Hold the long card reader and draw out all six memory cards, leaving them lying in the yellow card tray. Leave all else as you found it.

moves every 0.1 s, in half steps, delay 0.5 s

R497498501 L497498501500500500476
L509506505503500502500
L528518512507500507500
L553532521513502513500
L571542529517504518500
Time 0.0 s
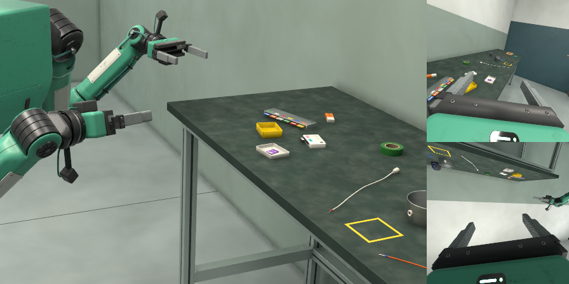C521 R466619586570507571430529566110e359678541 L493628745572507431431499427110e386687768

L580548535519502519500
L584550535522502518500
L584546535524502519500
L586540536522502521500
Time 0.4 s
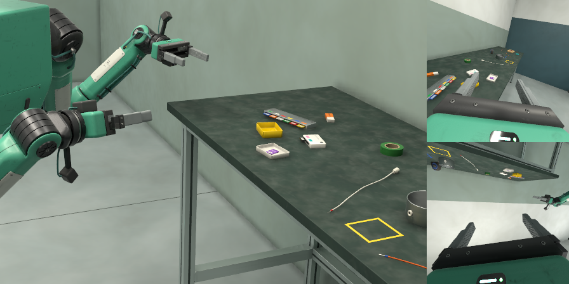C521 R466619586570507571430528566110e359678541 L497631746572512432431499427086e387686770

L589532538524502522500
L593522540524502522500
L592510542524502522500
L592500542524500522500
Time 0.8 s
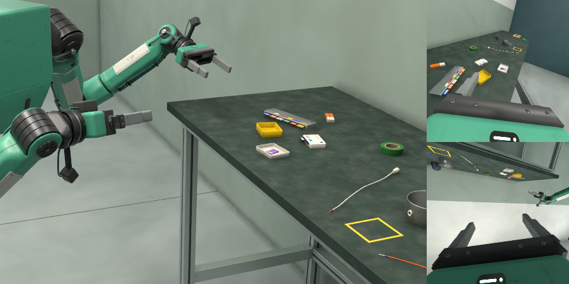C521 R466619586570508571430528566110e359678541 L512640753568529432429500429086e399677782

L593494540526500523500
L591492539524502522500
L581508536522502518500
L567536532519502514500
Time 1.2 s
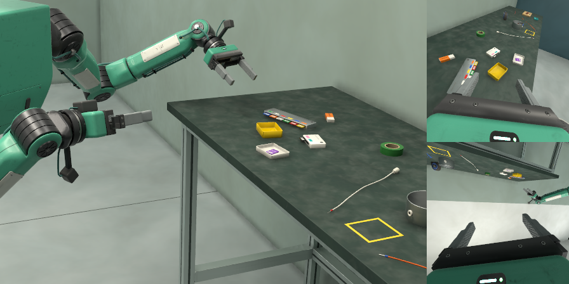C521 R466619586570508571430528566110e359678541 L534648762558552438427500431086e415662793

L543550522513500510500
L519544511507498504500
L502528504
hold
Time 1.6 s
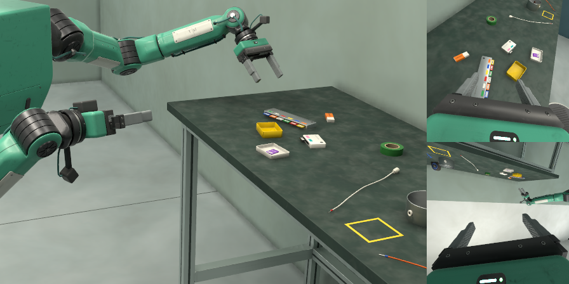C521 R466619586570508571430528566110e359678541 L553649770547571447426499433086e437641798

hold
L497498498
hold
hold
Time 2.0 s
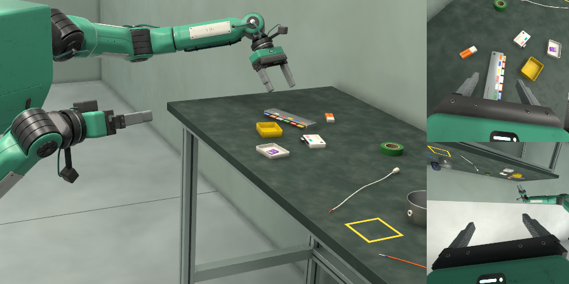C521 R466619586570508571430528566110e359678540 L561658774542578453426500433086e446631797

hold
hold
hold
L496494500
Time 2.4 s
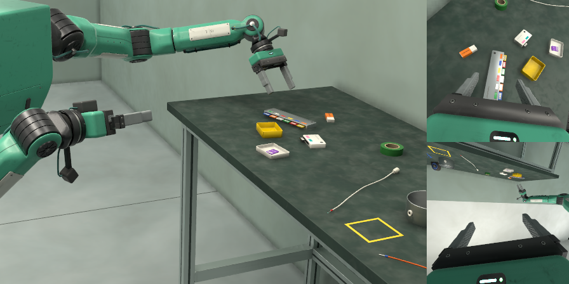C521 R466619586570508571430528566110e359678540 L561659774542578454426500433086e446631797

hold
L496494500
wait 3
L502518492
L511540486
L519558481
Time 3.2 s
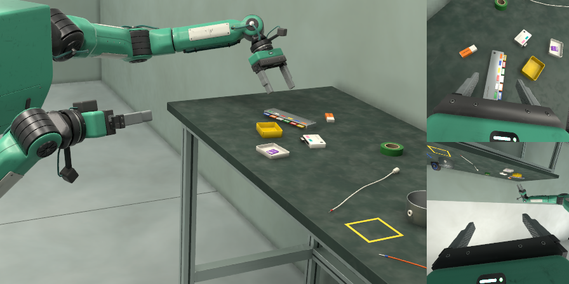C521 R466619586570508571430528566110e359678541 L561659774542578454426500433086e446631797

L519562481
L511556486
L505544491
L499532497
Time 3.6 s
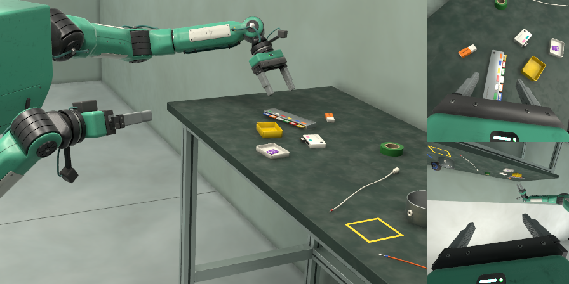C521 R466619586570508571430528566110e359678541 L562662773542578454426500433086e446631797

L498524499e505496499
L496512500
hold
L496498500
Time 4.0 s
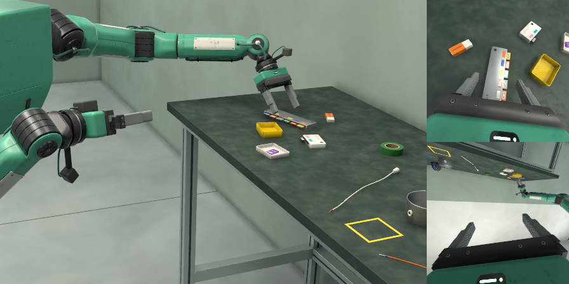C521 R466619586570508571430528566110e359678541 L565673770542578454426500433086e449631796

hold
hold
hold
R509502508507500504460 L498496499500500500465
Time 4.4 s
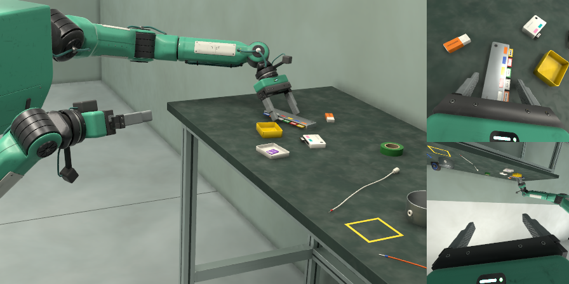C521 R466619586570508571430528566110e359678540 L566679770542578454426500433086e449631796

R519506519513502510460
R533510530520502517460
R541510537524504522460 L496494500
R544512539526504523476 L496472500
R544512539528504524500 L495446497500502500500
R544512539528504524500 L494424480499508497504
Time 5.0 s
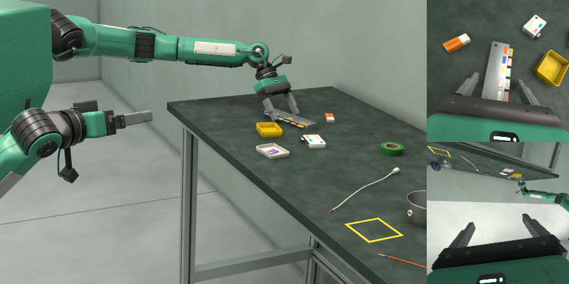C521 R467619586570507571430527566110e360679541 L566679770542578454426500433078e449631796

R544512539528504524500 L492420460499514497500
R544512539526504523500e542508542 L490434433499524495500
R546512540528504524500 L487452410497532493500
R546514540528504524500 L484466399497536493500
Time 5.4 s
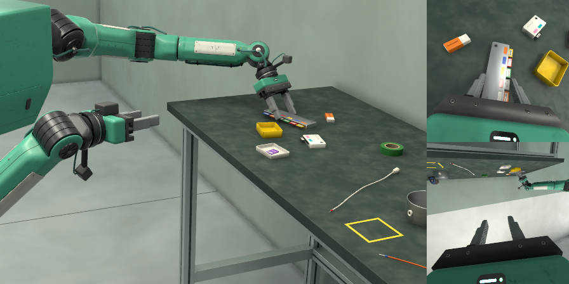C521 R476622594570506571429505570046e366680545 L566678770542578454426500433057e449631796

R546512540526504523500 L483470398497538493500
R545512537526504523500 L483472398497538493500
R546512540528504524500 L483472398497538493500
R544514539528504524500 L483472398498538492500
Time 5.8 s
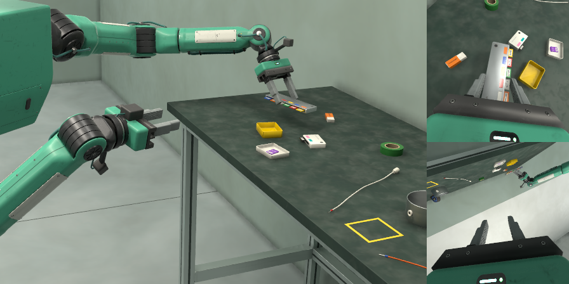C521 R486625602571504570432478570046e374681553 L565663762539577449420502441057e451627796

R544512539528504524500 L482470402498536492500e550370465
R544512539528504524500 L482470402497536493500
R546512540526504523500 L482474400497536493500
R546514540526504523500 L483474398495538492500
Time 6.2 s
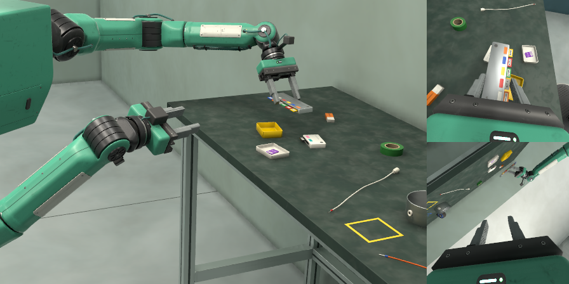C521 R496628611572503569440453565046e382682561 L562658740527575439407504464057e456619794

R546512540528504524500e533496558 L482474400495538492500
R544512539528504524500 L482474400497536493500
R544512539526504523500 L482472400498536492500
R544512539526504523500 L483472401498538492500
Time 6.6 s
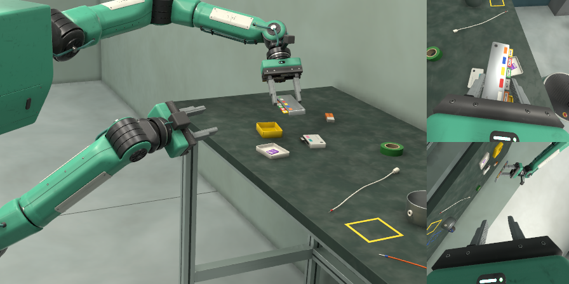C521 R507631619574502568452431554046e389683571 L560652720513573433401509491057e466596788

R548512541526504523500e535480535 L482472402497538493500
R557510549522504521500e542464507 L483474405497536493500
R561508554518502516500e548452499 L484476411497532493500
R550504545511502509500e542454497 L486480431497526493500
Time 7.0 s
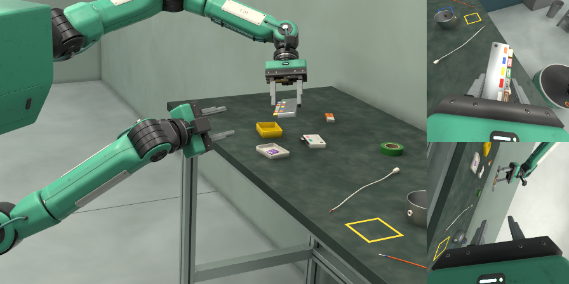C521 R517634628575502566467414540046e396682582 L557648698498571430402514517057e476584775

R532502529e532464494 L490484454498518496500
R515498514e519478493 L494488480
R502496504 L495494492
hold
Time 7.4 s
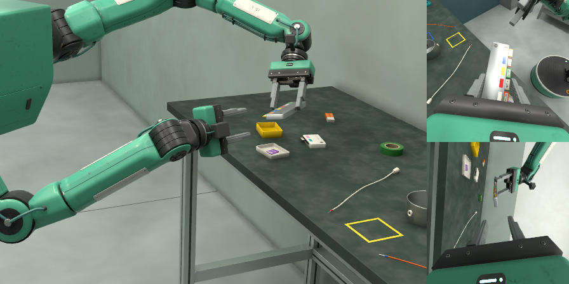C521 R529637637576502565483404524046e403677589 L554643678482571432412519543057e485579760

hold
hold
hold
hold
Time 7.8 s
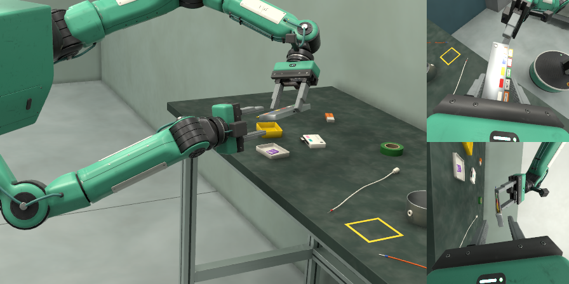C521 R537639644577502564487403519046e410670588 L553640667474571434419522555057e490577751

R494494499
hold
R494496499
hold
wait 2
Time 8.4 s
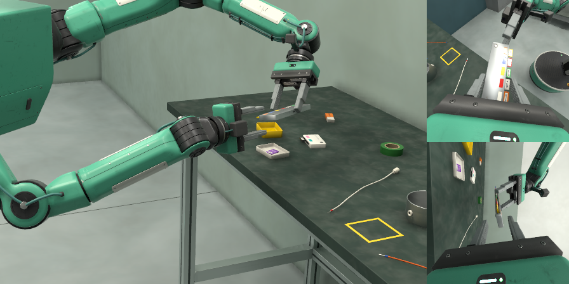C521 R537638644577502564487403519046e410670587 L553640666474570434419522555057e490577751

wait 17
R516496512e521476501
R535494526498498499500e537454501
R546494535e546440505
R545498534e542444519
R538498530e535452526
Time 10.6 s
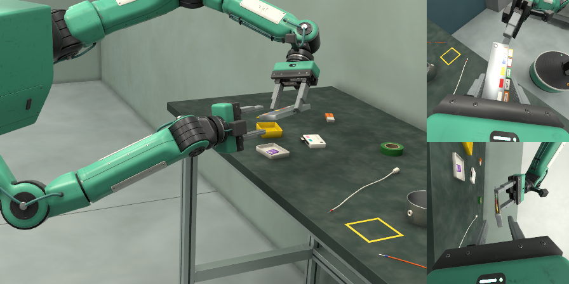C521 R537638644577502564487403519046e409670587 L553640666474570434419522555057e490577751

R528498527e529460525
R514498516e519474514
Re509488508
hold
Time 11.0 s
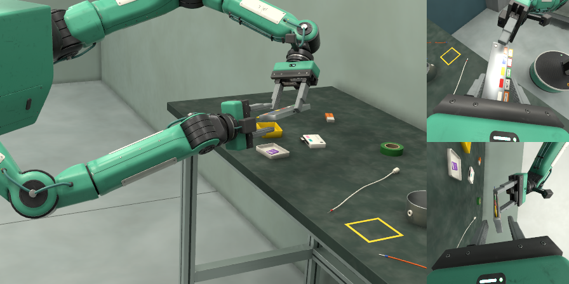C521 R543638649576502565486403520046e415663587 L553640666475571434419522555057e490577751

hold
hold
hold
R496496500500500500460
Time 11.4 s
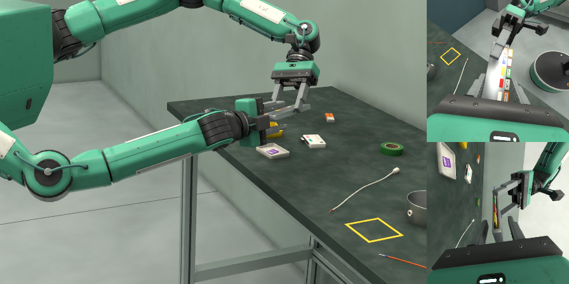C521 R550638655576502565486403520046e421655591 L553640666474570434419522555057e490577751

R496496500500500500460
R496496500498500499460
hold
R496498500500500500500
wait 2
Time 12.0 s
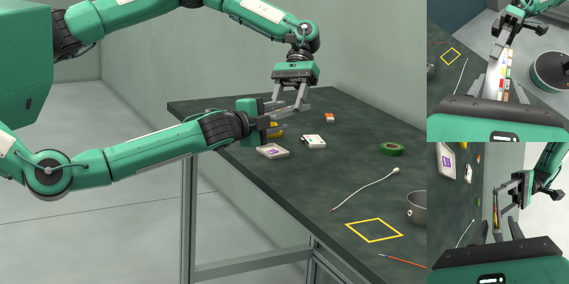C521 R551638654576502565486403520040e421655591 L553640666474570434419522555057e490577751

hold
L496494500500502500523
hold
hold
hold
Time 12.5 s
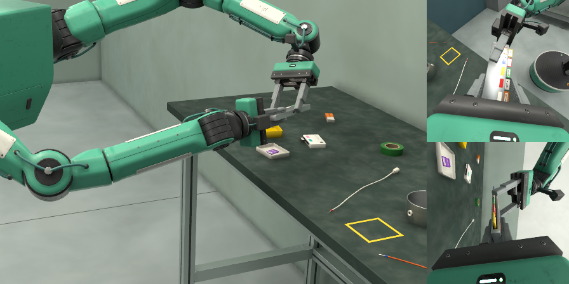C521 R550638655576502565486403520013e421655591 L553640666475571434419522554057e490577751

R496494500502500501500 L495490504501498498500
R497496498506500509500e506486490 L495472509502494497500
R496496500513502517500 L496464514504490493500
R495498497518502525500e509476482 L498480515506484487500
R494498499520502529500 L501500514506482483500
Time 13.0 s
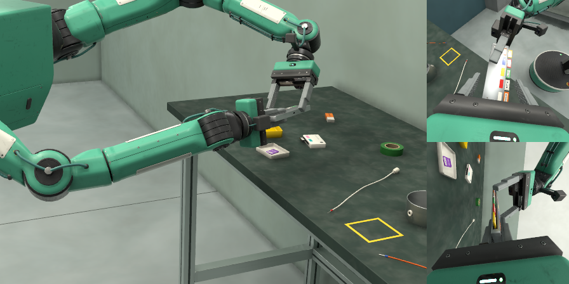C521 R551638654576503565486403520013e421655591 L553640666474571434420522555080e490577750

R496500500522504530500 L504508516507482481500
R497500501522504530500 L504506516508482479500
R496502500522502530500 L500504519509482477500
R494500499522502530500 L499500521510484476500
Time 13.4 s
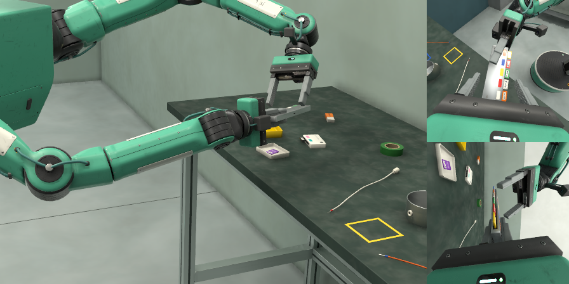C521 R551638654576504565491402517013e422653588 L553636668477572434418523553080e487574753

R494500499522504532500 L501496522512486477500
R494500499522504532500 L499494521512488477500
R493500500522502530500 L499492521513490475500
R492498502522502530500 L501490522513492475500
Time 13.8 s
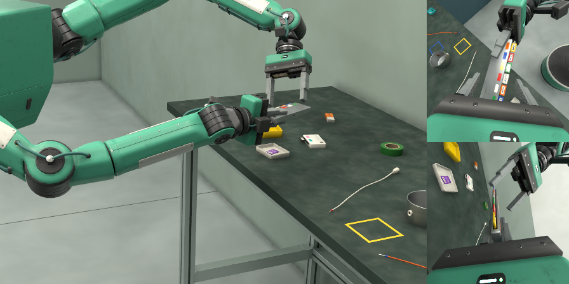C521 R551639654576512564515401501013e423648585 L554637671497577436415532543080e482571761

R493498503522502530500 L501486522513492475500
R495500501522504530500 L501484522513494475500
R493500500522504530500 L502478520514496473500
R493498500519502526500 L502478520511498474500
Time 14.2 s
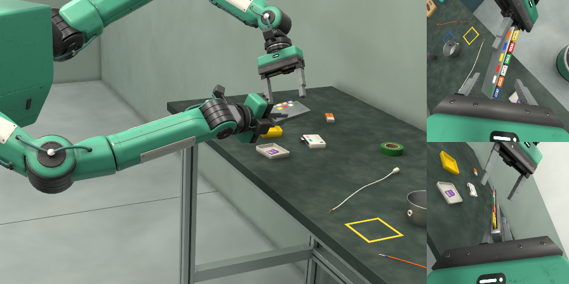C521 R550640654574519565537408484013e424645584 L555637676517580443418544537080e476566765

R495496501514500520500 L500480516507498476500
R495498501509500512500 L498486511504500482500
hold
L497496501
